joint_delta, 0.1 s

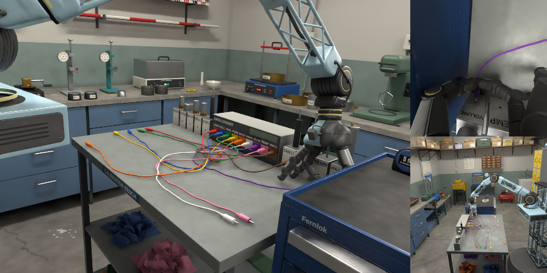R joints 34 58 8 77 -26 53 -94, 708 -445 884, -19 -17 -97, 14 97 -20, 0, tips 0 -14 158, 30 118 162, 0 8 160, -30 119 162. Torso joints 576. Base. Camera -106 -686 1242, 74 61 -29, 65 -76 6

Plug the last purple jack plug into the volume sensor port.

R499506500492500501500500t500501499i500499500m500498499r500502499 B500500500
